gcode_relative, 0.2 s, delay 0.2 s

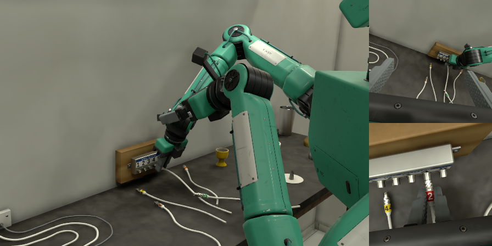R 518 -455 65, 28 -32 -91, -76 -65 0, 11. L 515 -10 379, 44 -81 -39, -76 -57 31, 110. Camera 659 935 605, -15 -95 -26, -99 14 4

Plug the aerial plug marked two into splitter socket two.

T1 G91 G1 X-3.1 Y3.0 Z-0.1 A0.1 B0.1 C0.0 S0.0
